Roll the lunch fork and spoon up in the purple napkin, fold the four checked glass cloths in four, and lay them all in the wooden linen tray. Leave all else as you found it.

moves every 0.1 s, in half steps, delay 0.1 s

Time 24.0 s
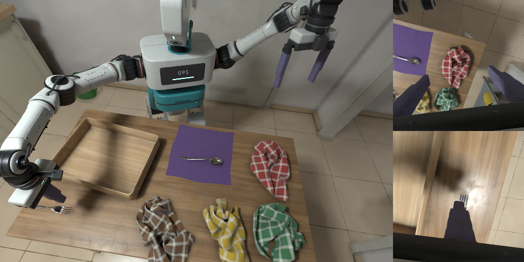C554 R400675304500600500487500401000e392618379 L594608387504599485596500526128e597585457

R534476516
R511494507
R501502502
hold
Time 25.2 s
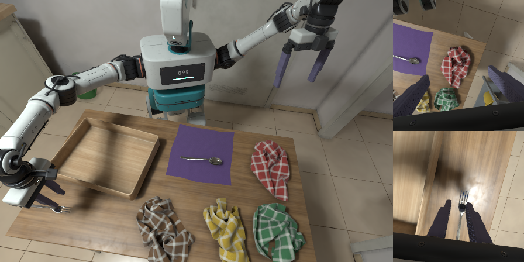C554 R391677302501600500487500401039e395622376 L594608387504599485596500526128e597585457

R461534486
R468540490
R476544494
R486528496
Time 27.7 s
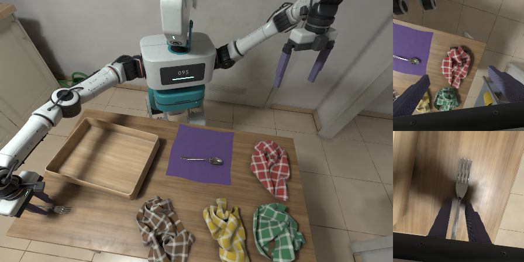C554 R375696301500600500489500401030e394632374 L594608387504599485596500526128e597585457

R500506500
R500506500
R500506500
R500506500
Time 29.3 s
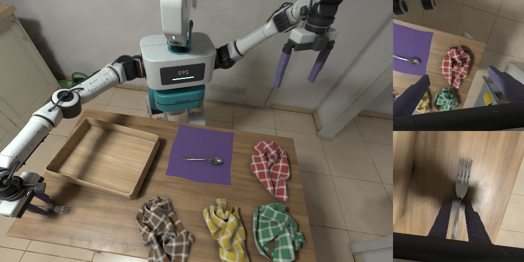C554 R375697301500600500489500401026e394632374 L594608387504599485596500526128e597585457

hold
R500500500500500500496
hold
R500500500500500500496
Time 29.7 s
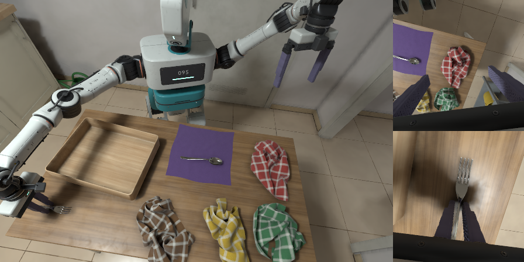C554 R375697301500600500489500401017e394632374 L594608387504599485596500526128e597585457

hold
R500500500500500500497
hold
R500500500500500500497
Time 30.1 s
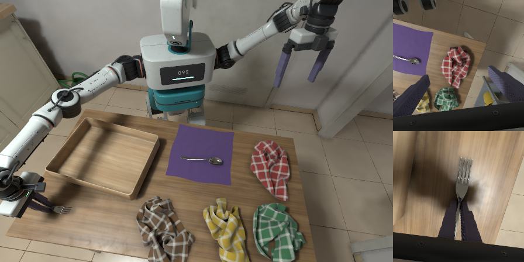C554 R375697301500600500489500401010e394632374 L594608387504599485596500526128e597585457

hold
R500500500500500500497
hold
hold
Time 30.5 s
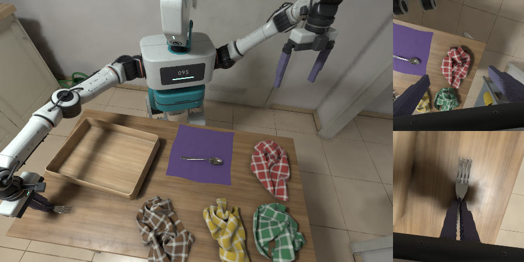C554 R375697301500600500489500401006e394632374 L594608387504599485596500526128e597585457

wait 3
R505470503
R512438508
R520426514
R526432518
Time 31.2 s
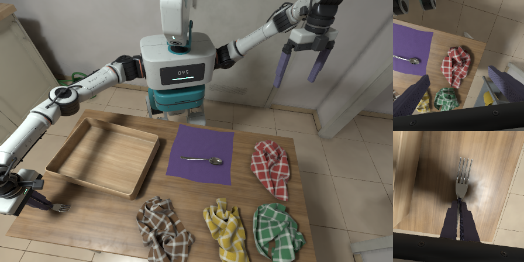C554 R377688302500600500489500401006e391627376 L594608387504599485596500526128e597585457

R533438517
R538446520
R546458524
R555470524
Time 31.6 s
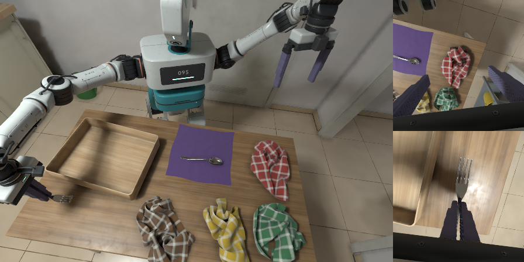C554 R385675306500600499489499401006e387620381 L594608387504599485596500526128e597585457

R562482526
R566490528
R567496530
R570500530e492490509
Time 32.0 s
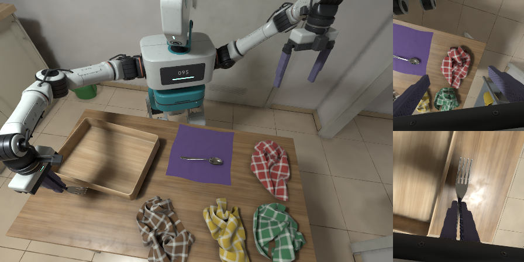C554 R399672312499600499489499401006e383619385 L594608387504599485596500526128e597585457

R570500530
R571500528
R570500530
R570500530
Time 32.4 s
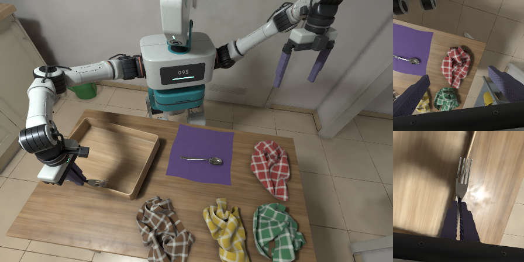C554 R414672319499600499489499401006e382617386 L594608387504599485596500526128e597585457

R571498528
R571500528
R570500530e518486493
R570500530e520482493
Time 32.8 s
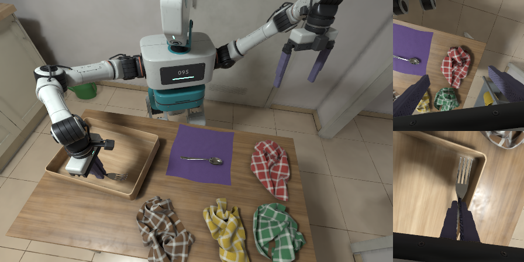C554 R430672326499600500489500401006e385615385 L594608387504599485596500526128e597585457

R570498530
R571500528
R569500528
R570500530
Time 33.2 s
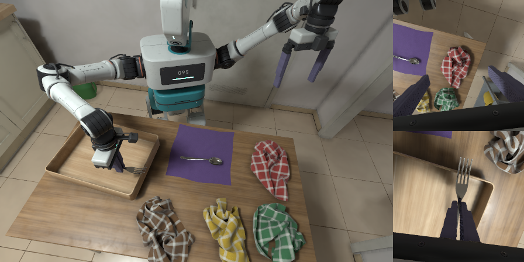C554 R445672332499600500489500401006e391612382 L594608387504599485596500526128e597585457

R570500530
R571500528
R571500528e539482488
R570500530e541482489
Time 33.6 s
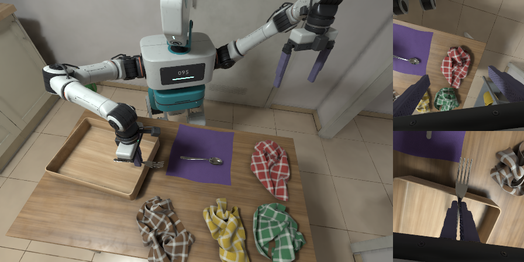C554 R459672338499600500489500401006e397610379 L594608387504599485596500526128e597585457

R569498528e543484489
R569500528
R570502527
R572506526
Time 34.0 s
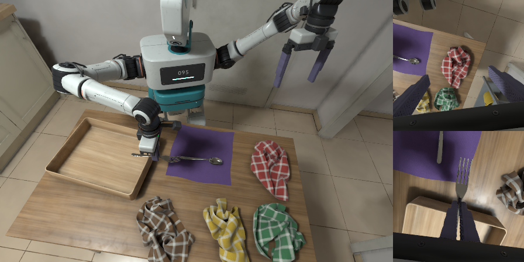C554 R476672345499600500489500401006e410606376 L594608387504599485596500526128e597585457

R571510521502502499500
R571514518
R572516517
R573516514499502498500e563498494
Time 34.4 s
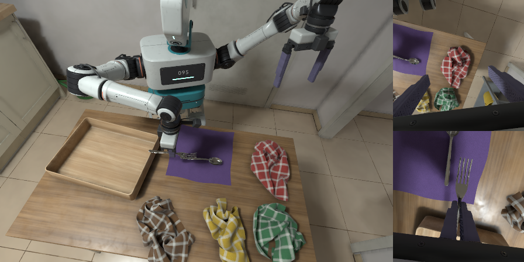C554 R490674350499600501488501401006e420606374 L594608387504599485596500526128e597585457

R573518514e564498498
R571518516
R567524514500502500500
R562530511
